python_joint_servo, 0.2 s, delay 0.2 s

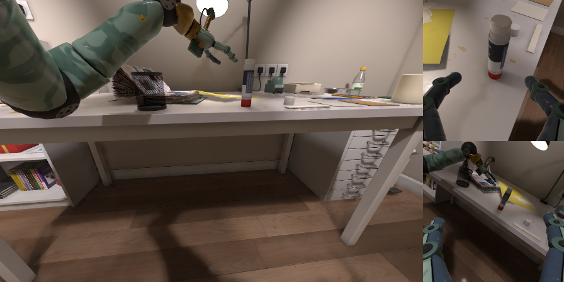R joints 33 51 15 139 118 -59 48, 323 -114 961, 27 96 -7, 88 -22 43, 83, tips 0 -50 96, 0 49 97. L joints 26 62 14 122 -111 66 -82, 467 294 875, 83 -27 -48, -31 -95 0, 56, tips 0 33 96, 0 -33 96. Torso joints 162. Head 39 23. Camera 114 58 826, 72 58 -39, 63 -78 0
right.servo_j([0.568, 0.893, 0.266, 2.430, 2.054, -1.033, 0.841])
right.gripper.move(0.083)
right.move_thumb(0.000, -0.050, 0.096)
right.move_index(0.000, 0.049, 0.097)
left.servo_j([0.455, 1.085, 0.244, 2.123, -1.937, 1.159, -1.430])
left.gripper.move(0.056)
left.move_thumb(0.000, 0.033, 0.096)
left.move_index(0.000, -0.033, 0.096)
torso.move(0.162)
head.move(0.676, 0.400)

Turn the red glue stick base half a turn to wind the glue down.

right.servo_j([0.567, 0.893, 0.266, 2.430, 2.054, -1.033, 0.840])
left.servo_j([0.496, 1.086, 0.172, 2.114, -1.950, 1.152, -1.418])
left.move_thumb(0.000, 0.034, 0.097)
